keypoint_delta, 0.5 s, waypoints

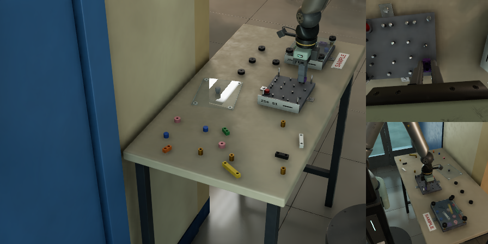R 377 1010 1723, 0 100 0, 45 0 89, 15. Camera 1849, -1 57 82, 100 3 0

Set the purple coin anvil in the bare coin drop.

R500512500507500514493500487
